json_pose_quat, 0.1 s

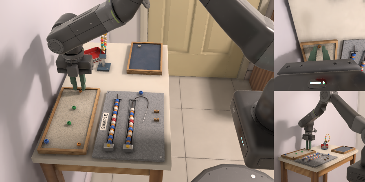R 698 -131 30, 0 0 -100, -100 -3 0, 18. Base. Camera 443 575 637, 6 -75 -66, -100 -7 0
{"arm": {"position": [0.698, -0.131, 0.030], "rotation": [0.000, 0.717, -0.697, 0.003], "gripper": 0.018}, "base": [0.000, 0.000, 0.000]}

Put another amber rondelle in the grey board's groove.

{"arm": {"position": [0.698, -0.131, 0.021]}}
